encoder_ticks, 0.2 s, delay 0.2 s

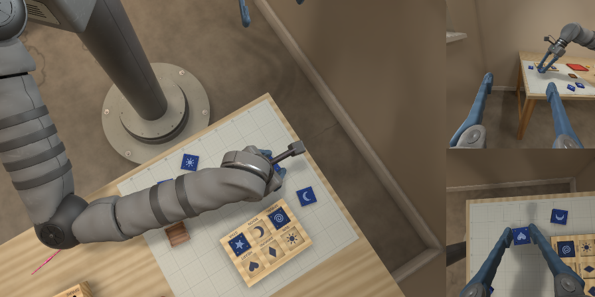R joints 35 52 -35 103 -139 95 -48, 552 -281 57, 25 33 -91, 79 -61 0, 38. L joints 19 55 -50 134 18 -25 -139, 462 53 165, 63 -75 -20, -77 -63 -3, 124. Camera 486 -453 868, -7 22 -97, 97 26 -1
2445,2636,1644,3221,465,3124,1501,38,2266,2671,1474,3572,2257,1765,471,124

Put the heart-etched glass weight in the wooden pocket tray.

2339,2690,1756,3252,296,3113,1939,34,2265,2670,1475,3572,2257,1762,472,124
